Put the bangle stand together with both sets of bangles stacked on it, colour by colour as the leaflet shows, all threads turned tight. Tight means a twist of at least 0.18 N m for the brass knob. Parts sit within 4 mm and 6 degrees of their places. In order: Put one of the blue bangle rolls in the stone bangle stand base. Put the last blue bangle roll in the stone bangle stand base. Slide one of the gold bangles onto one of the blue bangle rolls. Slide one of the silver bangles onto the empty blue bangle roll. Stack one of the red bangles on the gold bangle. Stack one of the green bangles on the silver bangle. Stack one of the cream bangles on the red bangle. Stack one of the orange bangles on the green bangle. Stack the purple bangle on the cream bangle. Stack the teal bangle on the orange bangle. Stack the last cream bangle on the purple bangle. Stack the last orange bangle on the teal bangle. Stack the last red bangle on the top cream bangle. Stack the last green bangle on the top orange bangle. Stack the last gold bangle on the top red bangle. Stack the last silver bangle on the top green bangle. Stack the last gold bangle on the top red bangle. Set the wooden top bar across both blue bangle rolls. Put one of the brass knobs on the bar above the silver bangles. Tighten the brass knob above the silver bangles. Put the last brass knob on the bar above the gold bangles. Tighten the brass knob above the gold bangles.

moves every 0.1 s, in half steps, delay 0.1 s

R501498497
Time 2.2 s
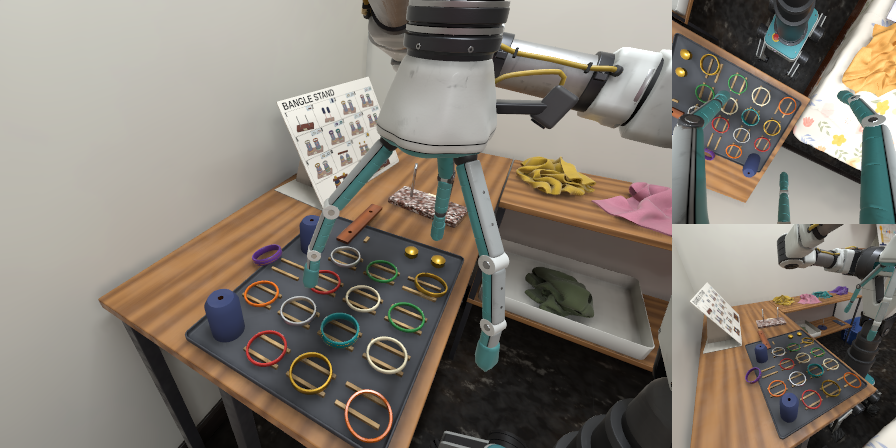C534 R518557311500600500448500415175t500404700i583548700m417548700e536514392

R496500500500504500500t500506500i495497500m505497500
R487504505500508500500t500512500i490494500m510494500e507492512
R469512515500518500500t500511500i490494500m510494500e515476520
R448518526500528500500t500511500i491495500m509495500e525454529
R430524535500538500500t500511500i490495500m510495500e525458529
R420528542500544500500t500511500i491495500m509495500
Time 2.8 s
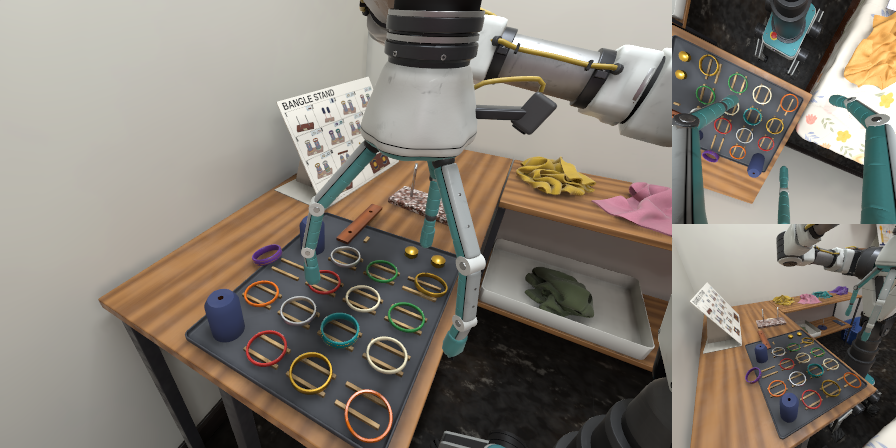C534 R514559313500600500441500419150t500419700i571541700m429541700e538511395

R414532544501548502500t500511500i491495500m509495500
R411532546501550502500t500511500i491494500m509494500
R413532545501550502500t500511500i491494500m509494500
R413532545501550502500t500511500i490494500m510494500
R411534546501550502500t500511500i490495500m510495500
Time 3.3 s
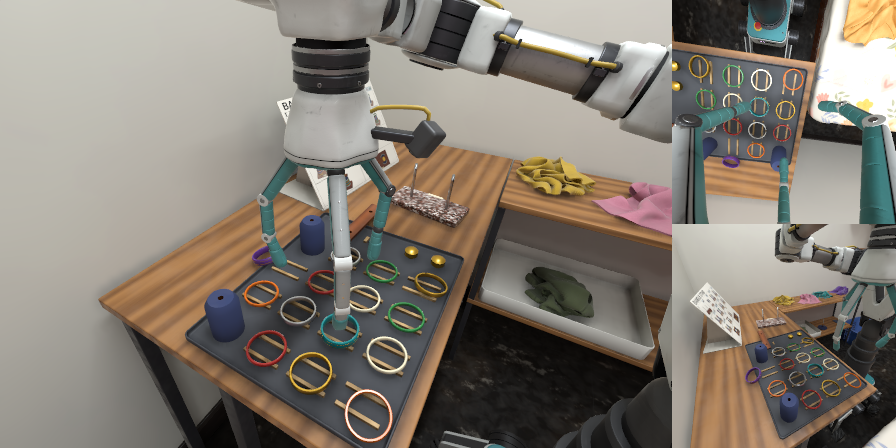C534 R497565322501600500419500442113t500438700i555531700m445531700e540509398

R411534546501550502500t500511500i490495500m510495500
R411532546501550502500t500512500i490494500m510494500
R413532545501550502500t500511500i490494500m510494500
R413532545501550502500t500504499i495497499m505497499
R413532545501550502500t500514498i483490497m517490497
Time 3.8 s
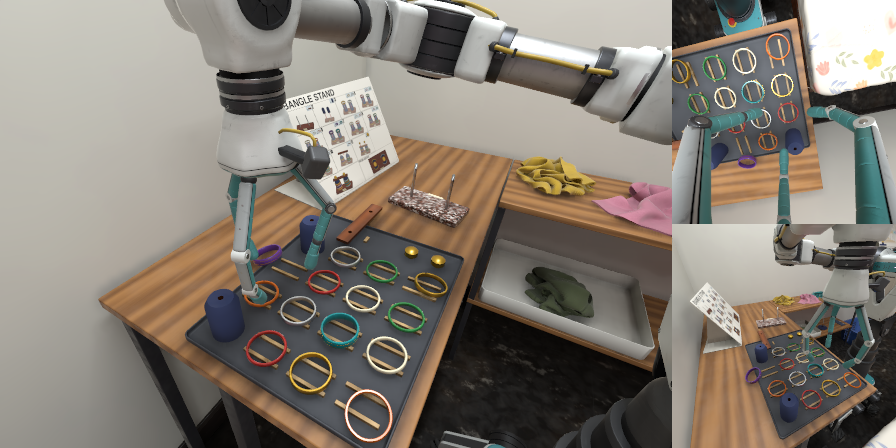C534 R479572332501600500404500473075t500458700i539522700m461522700e538513396

R414532544501550502500t500501500i499499500m501499500
R416536543501550502500t500510499i488493498m512493498
R425546540501544502500t500495501i506503501m494503501
R438560532501536502500i505503501m495503501
R457566522501524502500
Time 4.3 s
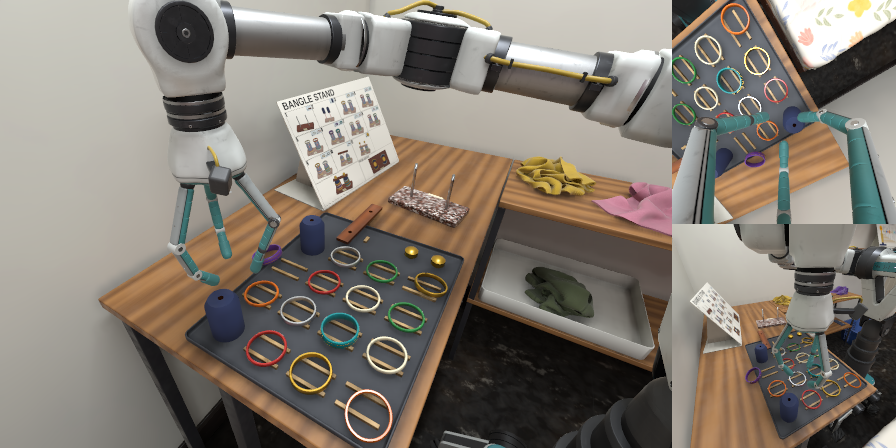C534 R462580341501600499400501508050t500467699i527515698m473515698e535516391

R475562513t500498500
R488544503
hold
hold
hold
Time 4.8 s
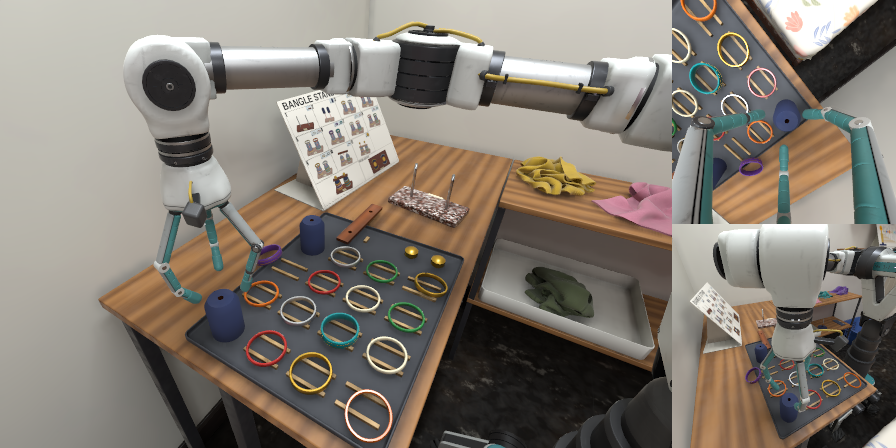C534 R456591344500600499402500518066t500461700i534519699m466519699e533522388

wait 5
R503498497
R502496495
hold
hold
hold
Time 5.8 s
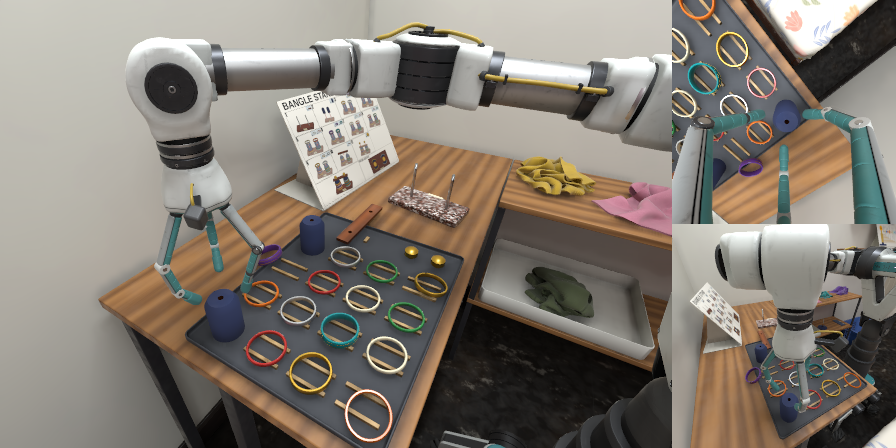C534 R456591344500600500402500518066t500461700i534519699m466519699e533522388

hold
R499502498502504499500
R499508498502508499500
R496522500500514500500
R494538500500518500500
R494562500500516500500
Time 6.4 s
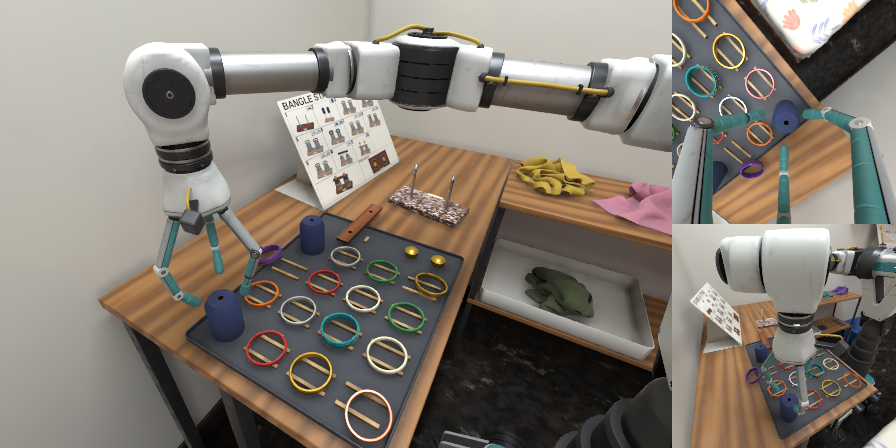C534 R455593344500600500403500523066t500461700i534519699m466519699e533522388

R497580499
R500574496
R501558497t500503500i498499500m502499500
R501534497501500502500t500508500i493496500m507496500
R501518497t500512500i490494500m510494500
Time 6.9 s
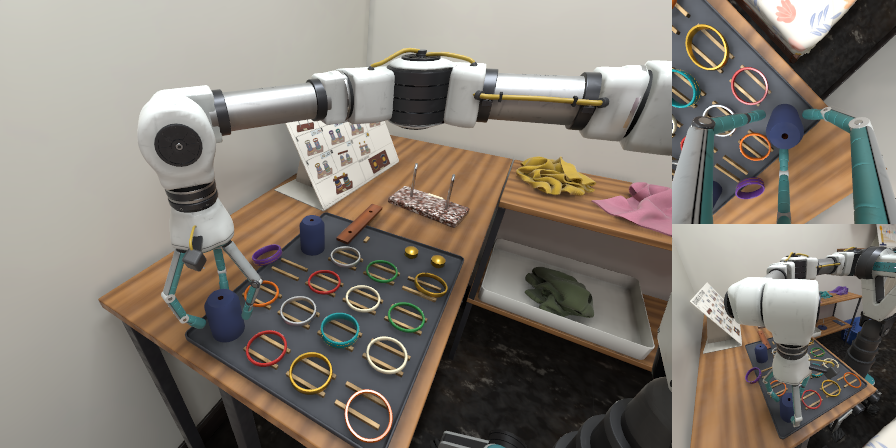C534 R454606344501600500404501528063t500463700i533519699m467519699e533529387

Rt500503499i496498499m504498499
Rt500505498i492496498m508496498
Rt500509497i487493496m513493496
Rt500510498i486492497m514492497
Ri487493497
hold
R501490497
R502476499
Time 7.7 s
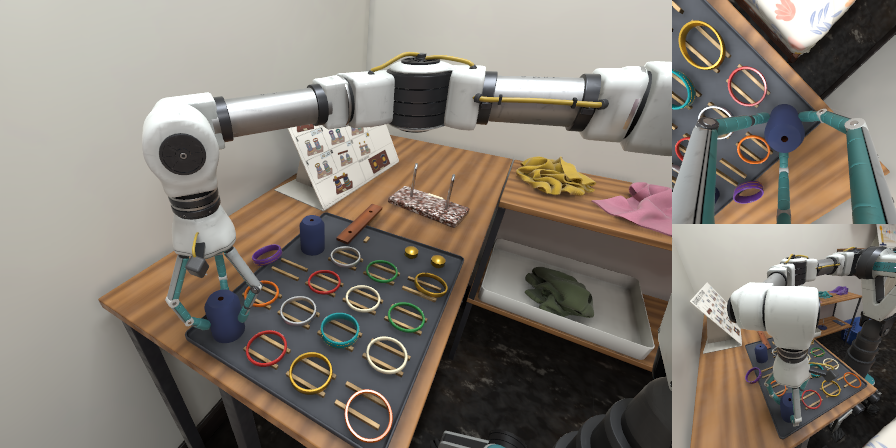C534 R454608344500600500404500528050t500469698i528516699m472516699e533531387

R510454509500502500500
R525430529500506500500
R547422556500510500500
R567430583500514500500
R581444601500518500500
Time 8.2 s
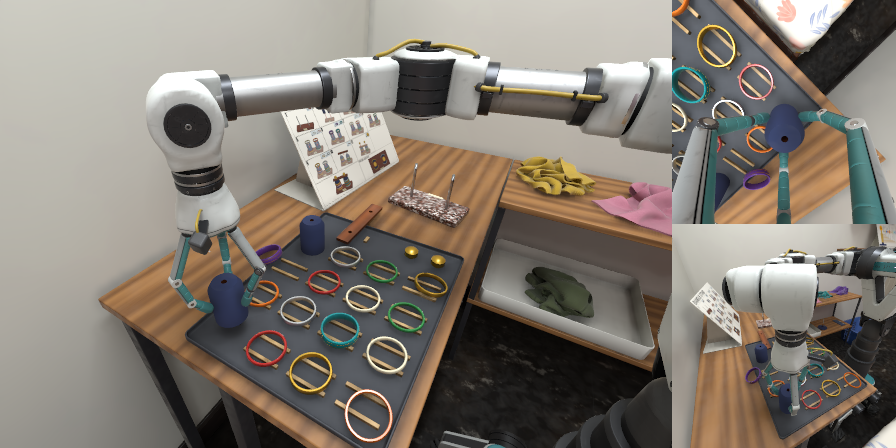C534 R457599348500600500405500531050t500469698i528516699m472516699e535526393

R586454609499520498500
R589458610499522498500
R592462611501522497500
R592464611501520497500
R590468612501520497500
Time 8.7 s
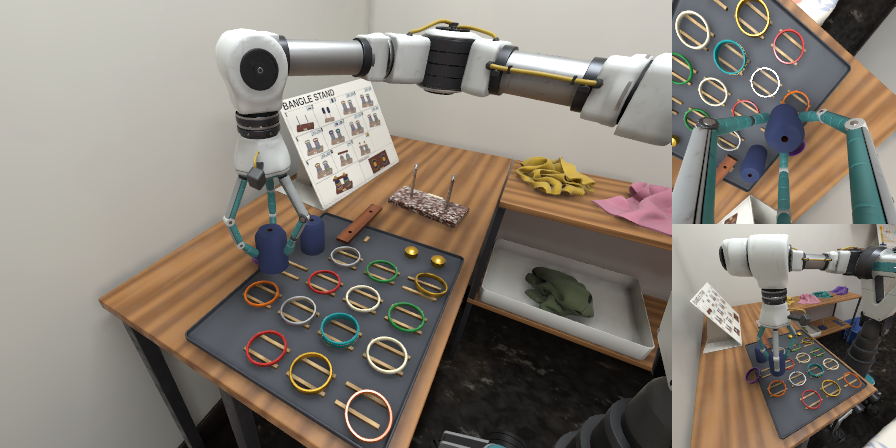C534 R474590370499600500410499543050t500469698i528516699m472516699e551522415

R591470614499520498500
R591474614499522498500
R592476613500520500500
R592478613502520499500e612494562
R593480615502520499500e614494555
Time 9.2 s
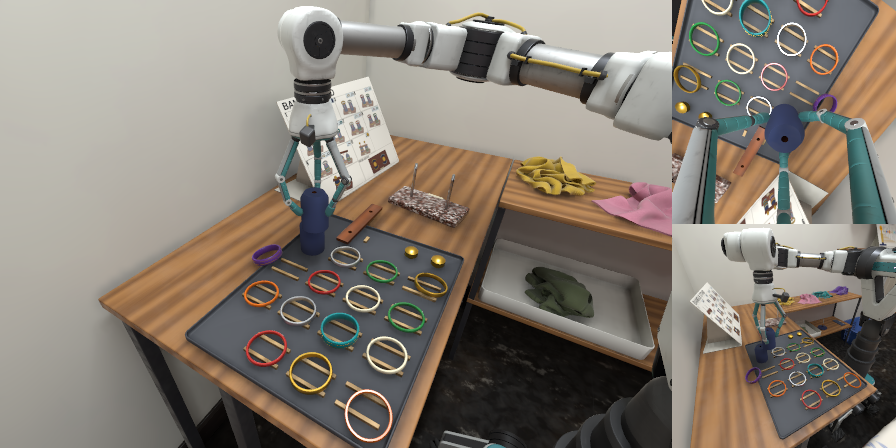C534 R492584393499600500417500556050t500469698i528516699m472516699e572520432

R593480615501520497500t500508499i486494497m514493496e615494548
R593480615499520498500e612500540
R592480613499520498500e616500534
R592480613499522498500
R591478614502522499500
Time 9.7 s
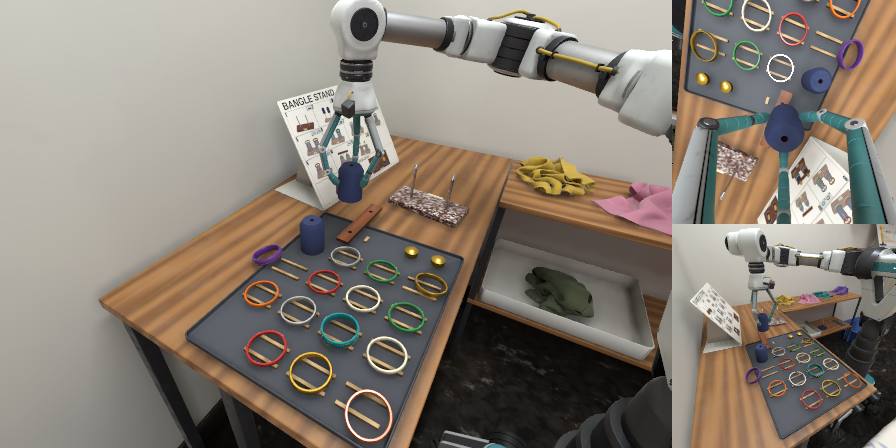C534 R510581417499600500425500566050t500469699i528516699m472516699e596519441

R591478614502522499500
R591478614502520499500
R593478615500520500500
R593478615500520500500
R591480614500520500500
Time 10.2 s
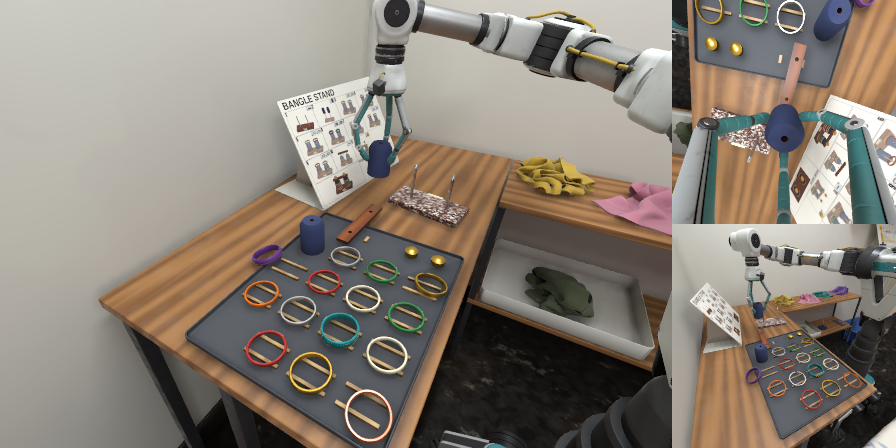C534 R529577440500600500436500577050t500469699i528516699m472516699e617519445

R588480608501520497500e570496497
R576482594501516497500
R560484571502514499500
R538488545
R520494522
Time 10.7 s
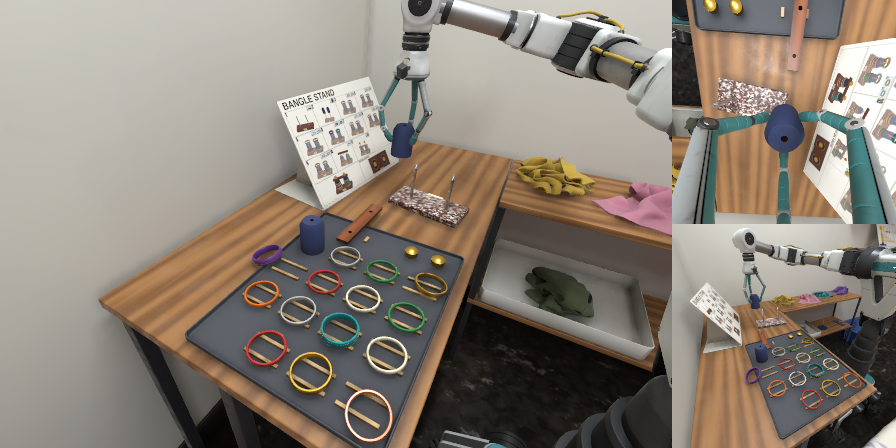C534 R545574461500600500446500584050t500469699i527516699m472516699e631519444

hold
hold
hold
R500496496
hold
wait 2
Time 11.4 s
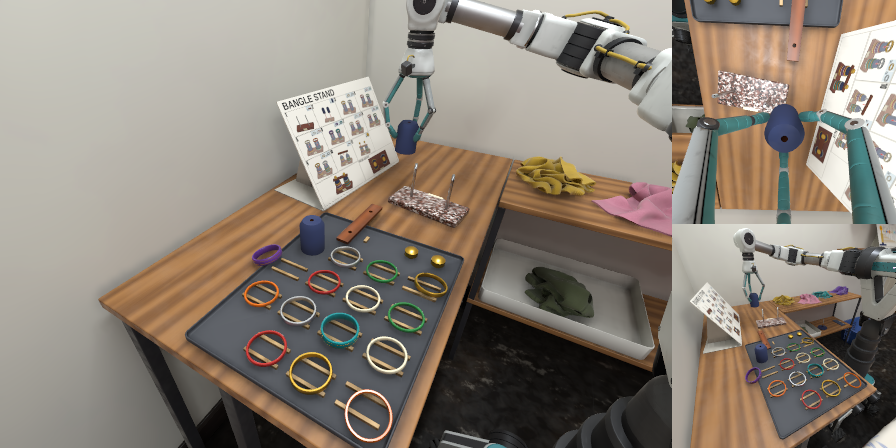C534 R548574465500600500448500585050t500469699i527516699m472516699e633519444

R508500488
R516502476
R531508459
R539512449i487493497m515494496
R537520452
R525524466
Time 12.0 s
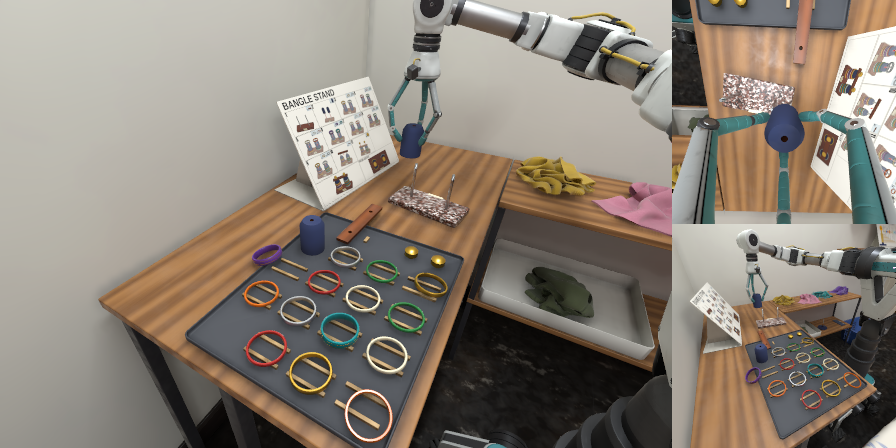C534 R551575460500600501448499585050t500469699i528516699m472516699e637520443

R513524479
R504522490
R502514495
Ri485494497m513493497
hold
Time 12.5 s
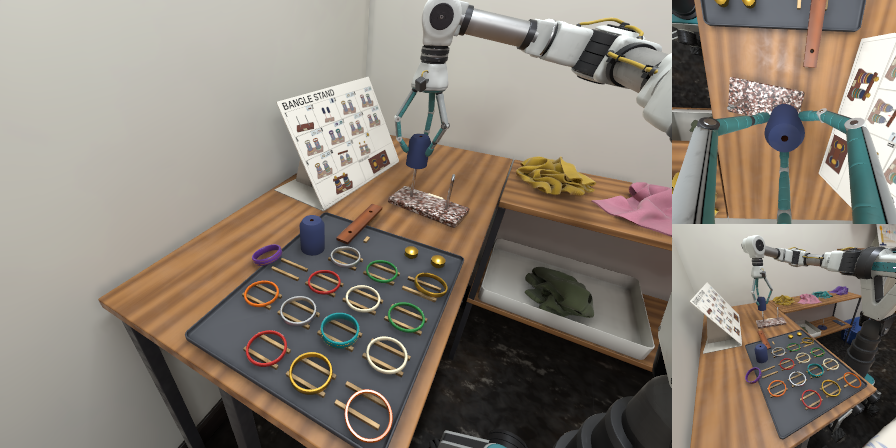C534 R554580456500600500448500585050t500469699i528515699m473516699e641522443

hold
hold
R501512497
R501530497
R501562497
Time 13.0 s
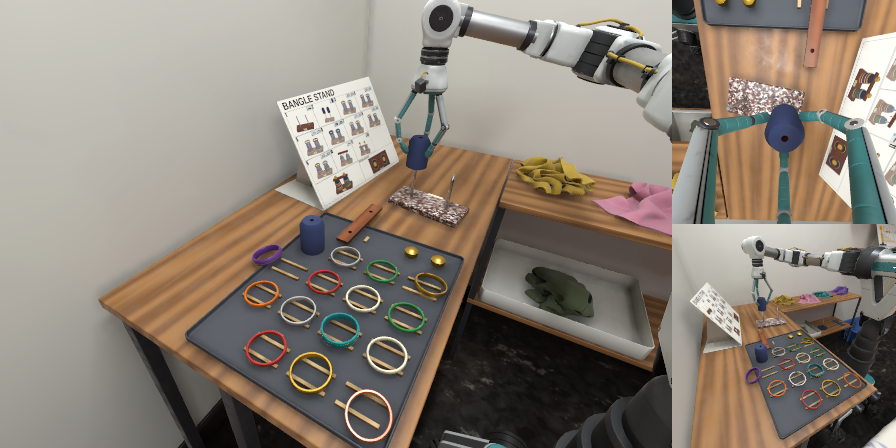C534 R554581456500600500448500585050t500469699i528516699m473516699e641522443

R501588497
R501602497
R501598497
R501574497
R501550497t500506499i489496498m510494498
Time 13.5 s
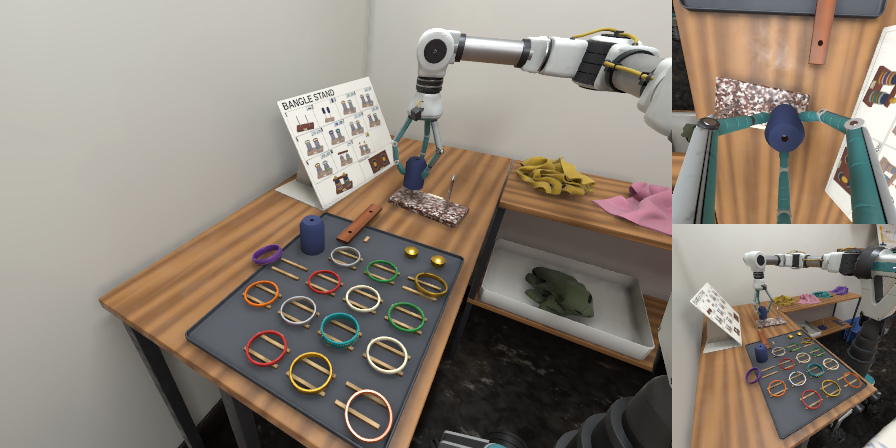C534 R554597456500600500448500585050t500469699i528516699m472516699e642526443

R501524497500502500500t500502499i496499499m504498499
Rt500499500i501500500m500501500
Rt500499500i501500500m499501500
Rt500498500i502501500m499501500
Rt500498500i502501500m498501500
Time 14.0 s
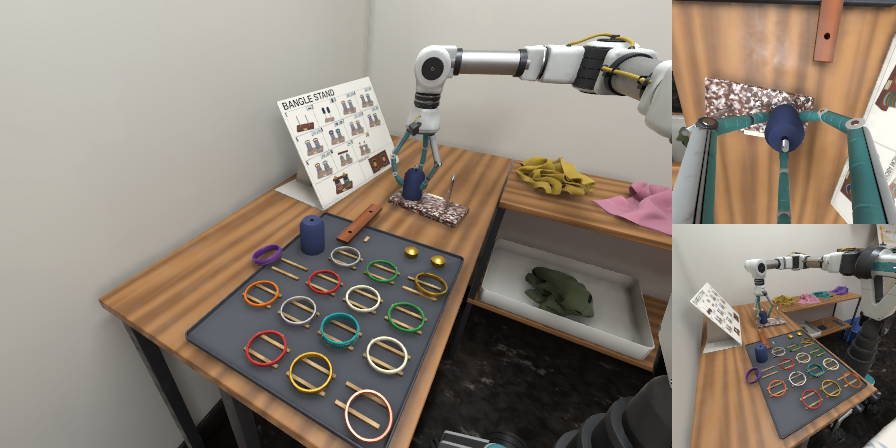C534 R554604456500600500448500586054t500467699i529517699m470517699e642528443

R501498497t500494500i505503500m496503500
Rm496502500
hold
R501490497
R500476496
R498448496t500499500
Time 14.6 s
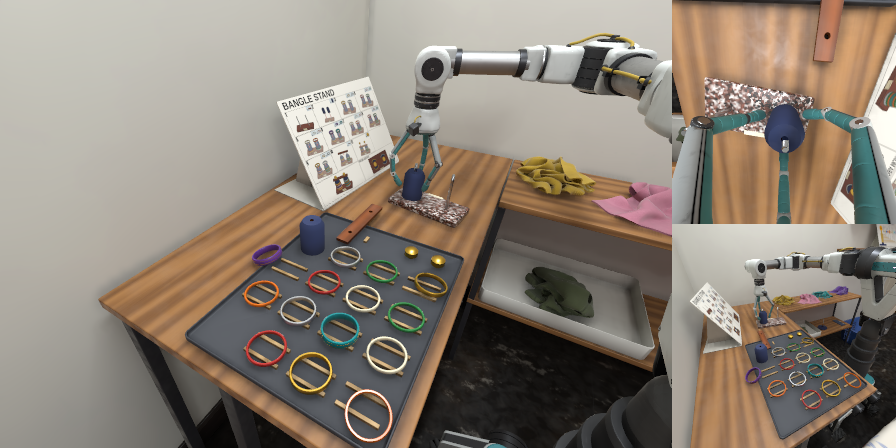C534 R554604456500600500448500586065t500462699i534519699m466519699e642528443

R498416494e498478501
R482400484
R459404463
R432428440
R409454421
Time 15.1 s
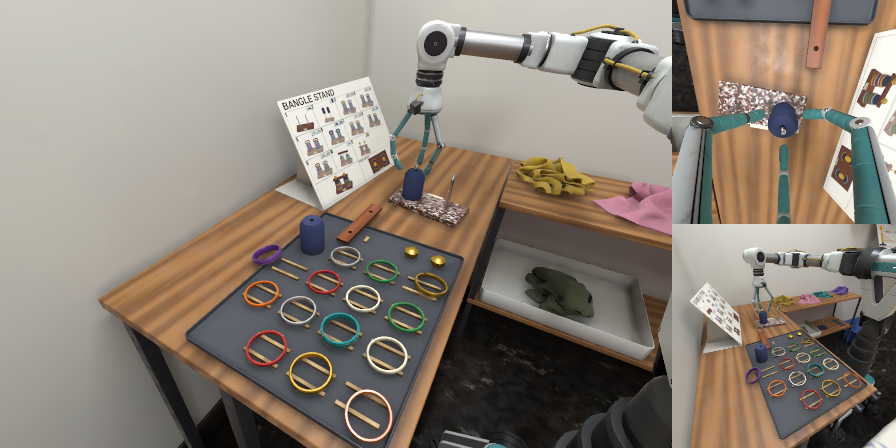C534 R552590454500600500448500586065t500461699i534519699m466519699e640524443

R396474411
R389484405
R387488404e383490501
R387490404e383486494
R388490403
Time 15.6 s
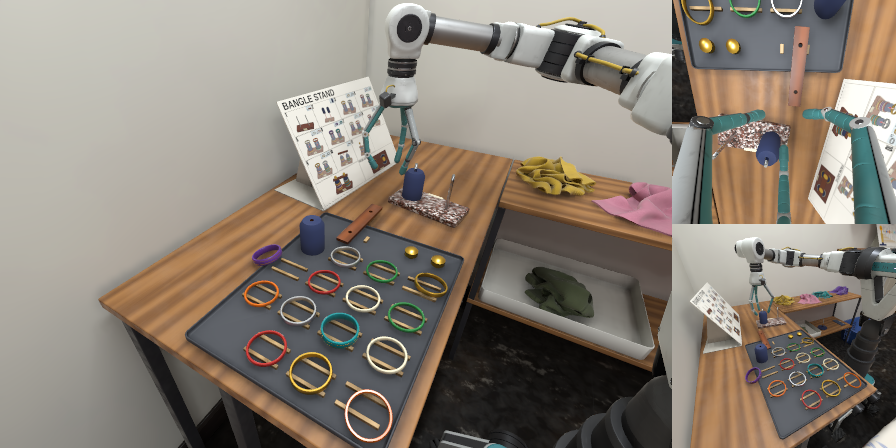C534 R532584438501600500448500586065t500461699i534519699m466519699e619522445

R388490403
R388490403
R388490403
R388490403
R388490403
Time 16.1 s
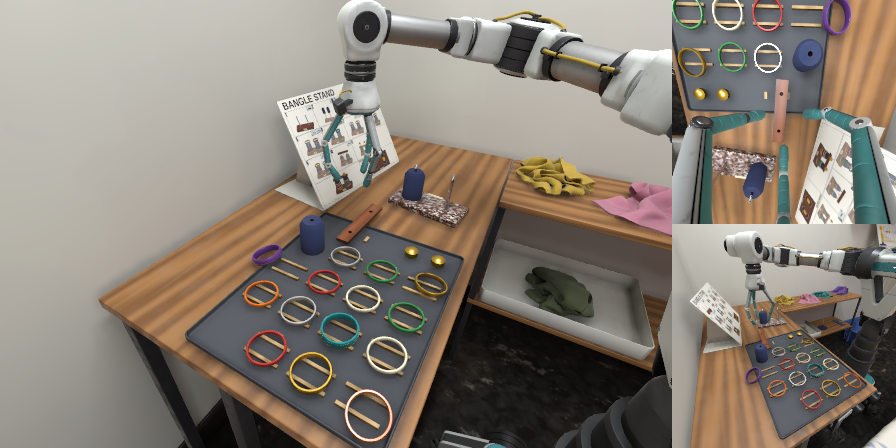C534 R509582419501600500448501586065t500461699i534519699m466519699e594519441

R396504411
R412528424
R438548445
R465552467e467520483
R485540485
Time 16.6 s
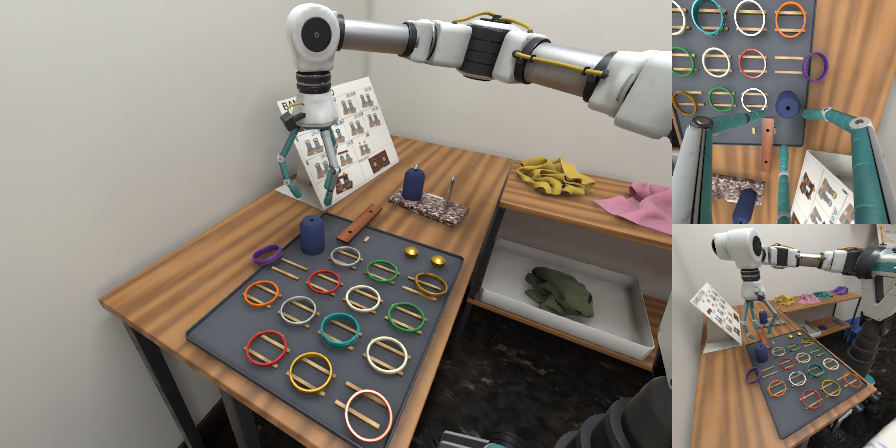C534 R490585403501600500448501586065t500461699i534519699m466519699e573520432

R497524493
hold
hold
hold
hold
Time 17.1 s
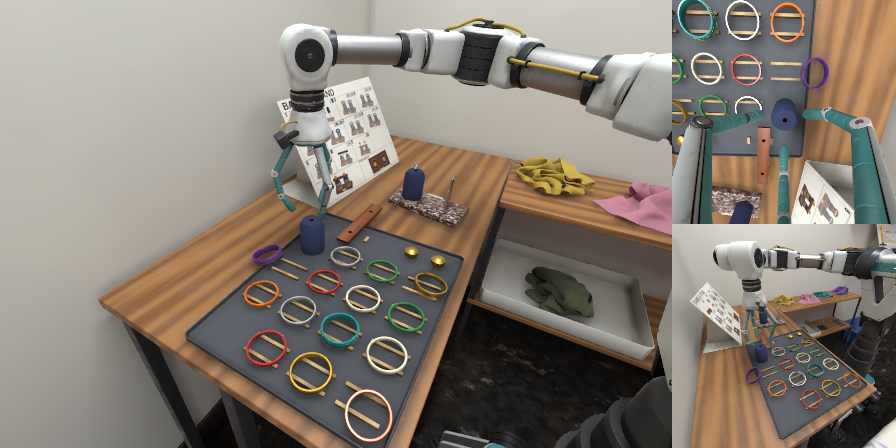C534 R488591401500600500448500586065t500461699i534519699m466519699e571522431

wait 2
R501512497
R501530497
R501560497
R501580497
R502582499
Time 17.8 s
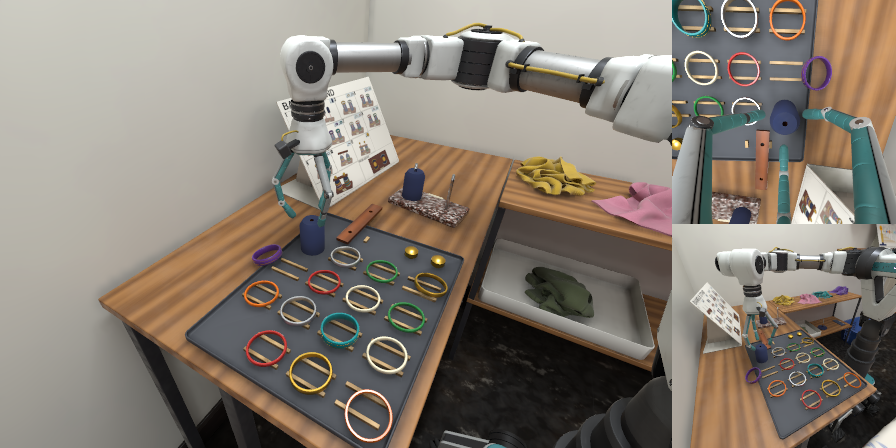C534 R488597401500600500448500586065t500461699i534519699m466519699e571524431

R501566497t500502500i498499500m502499500
R501540497t500507500i493496500m507496500
R501520497t500511500i490494500m510494500
R501508497t500500501i499499500m501499500
Rt500501500i495498499m505498499
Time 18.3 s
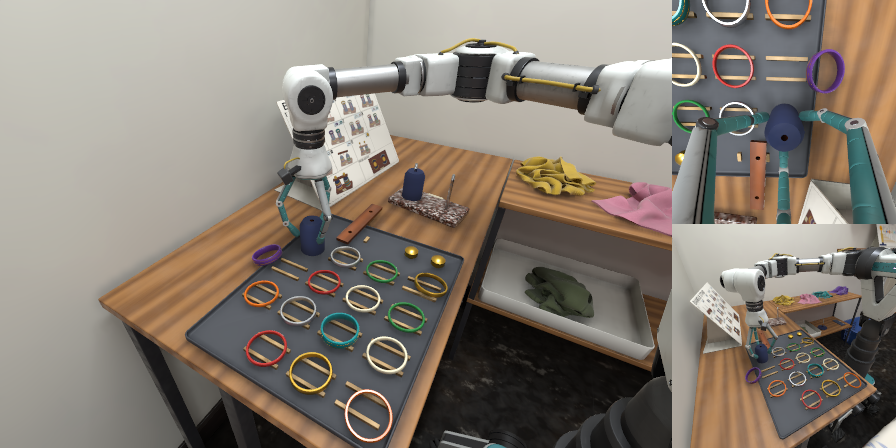C534 R488608401500600500448500586052t500468699i529516700m472516700e571530431

Rt500506498i489495497m511495497
Rt500509498i487493497m513493497
Rt500508498
hold
R501490497
R501478497
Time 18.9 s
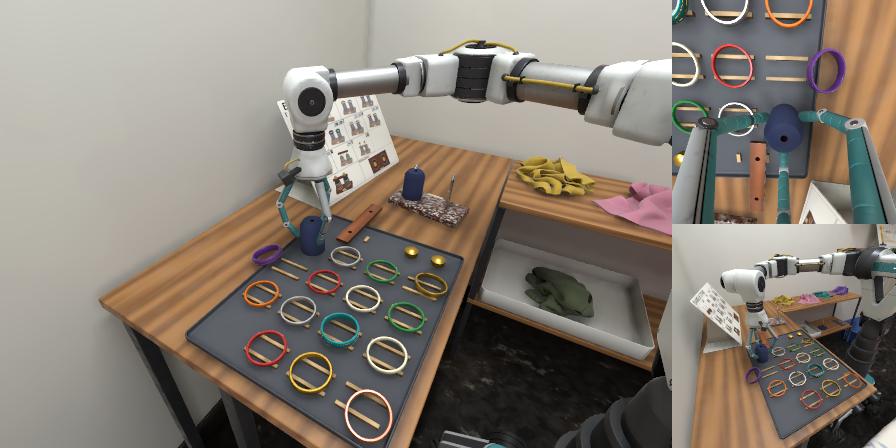C534 R488608401500600500448500586050t500468699i528515699m473515699e571530431

R510456504
R527432513
R555424527
R582430542
R605444554
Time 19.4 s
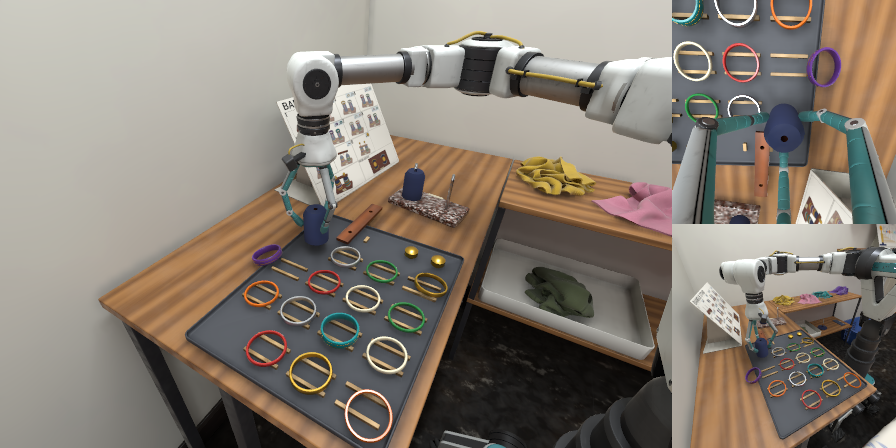C534 R491600403500600500448500586050t500468698i528515699m473515699e575526433

R614454561
R617458562
R619462561e624486533
R619462561
R620460561
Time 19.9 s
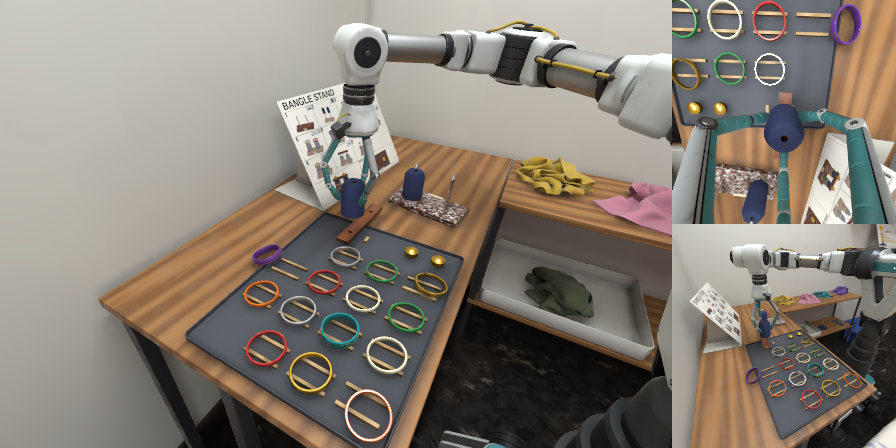C534 R513590415499600500448500586050t500468698i528515699m473515699e598523442

R620462561
R619462563
R619460563
R619460561
R619464561
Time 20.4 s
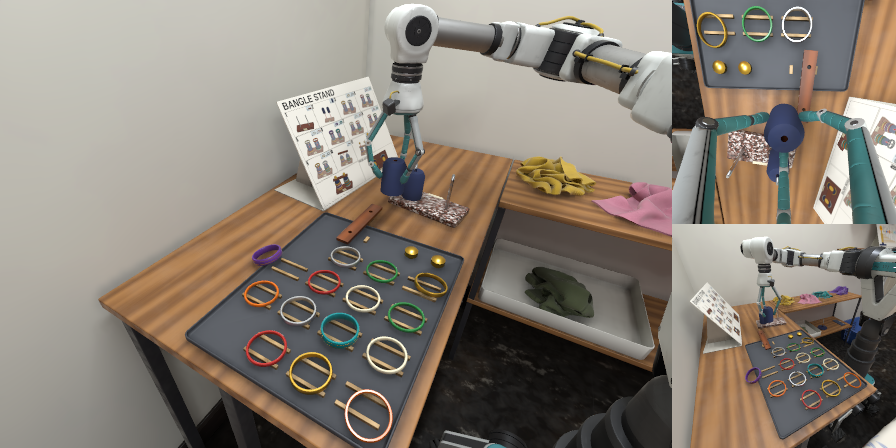C534 R537583428499600500448500586050t500468698i528515699m473515699e623521445

R619468561
R617472562
R613476559
R599482550
R574488538
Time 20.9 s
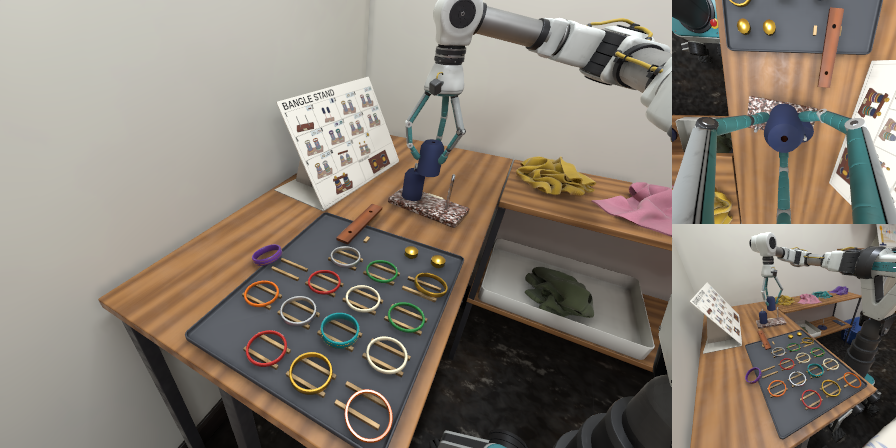C534 R560577441500600500448500586050t500468698i528515699m473515699e647522441

R549492523
hold
R510496502
hold
hold
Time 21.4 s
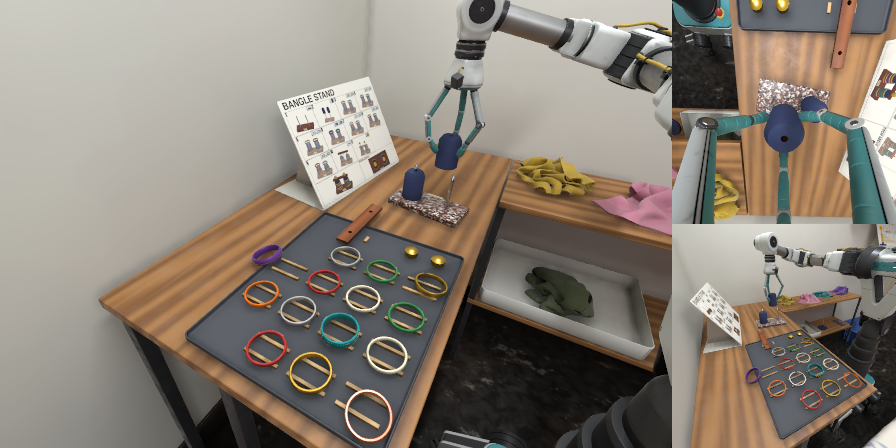C534 R570576447500600500448500586050t500468698i528515699m473515699e656523438

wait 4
Rt500507499i487494497m513494497
hold
R498496496
hold
hold
R504496490
R511496480
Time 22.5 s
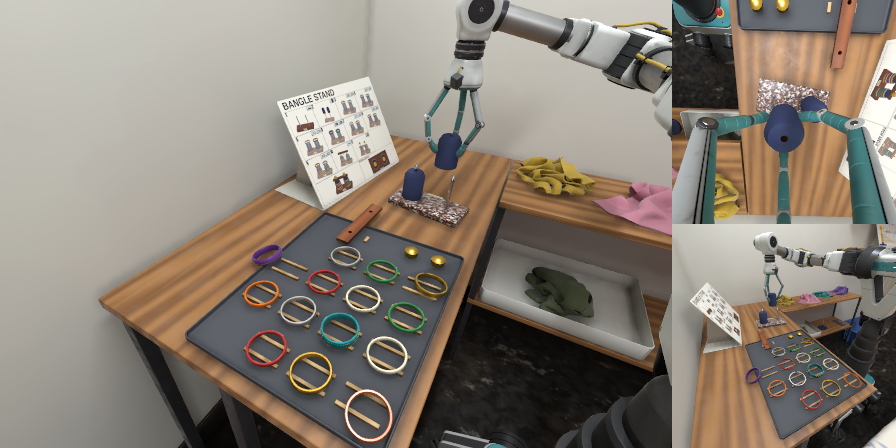C534 R570576447500600500448500586050t500468699i528516699m473515699e656523438

R520498464
R525502455
R520510459
R515516472
R506520484
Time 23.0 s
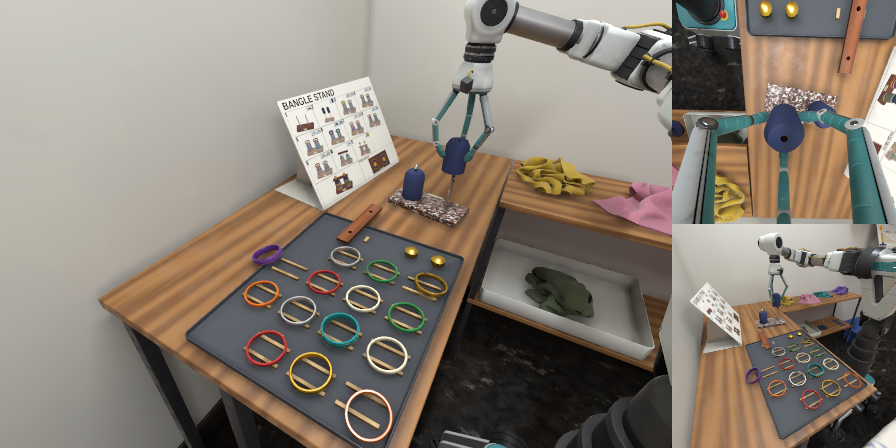C534 R574577440500600500448500586050t500468699i528516699m473515699e660524437

R504518494
hold
R501504497
hold
hold
